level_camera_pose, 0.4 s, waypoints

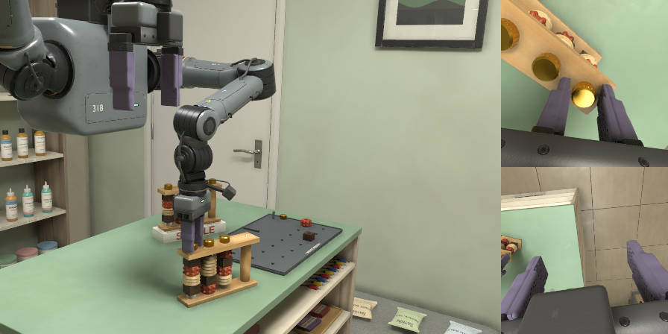R -139 49 674, 0 100 0, -43 0 -90, 94. L -122 413 1083, 0 100 0, -36 0 -93, 33. Base. Camera 563, 1 20 98, 100 -4 0
R465512418500600500457500410094 L469603521500600500464500407033 B500500500

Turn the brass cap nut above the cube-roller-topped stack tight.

L469603521500600500546500411033 B501500500
